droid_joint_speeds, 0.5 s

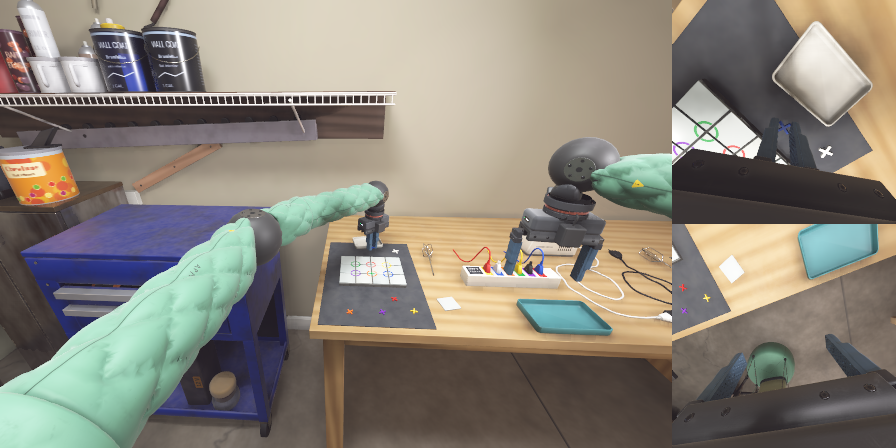R joints 103 60 -89 117 -79 98 -123, 674 -304 235, 0 0 -100, 0 -100 0, 110. L joints 88 7 -94 39 91 -84 77, 1071 46 34, 3 1 -100, 70 -71 1, 16. Torso joints 562. Camera 155 13 551, 89 16 -42, 18 -98 0

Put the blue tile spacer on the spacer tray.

[0.00, 0.00, 0.00, 0.00, 0.00, 0.00, 0.00, 0.00, 0.03, -0.08, -0.02, -0.22, -0.16, 0.17, -0.72, 0.87, 0.000]
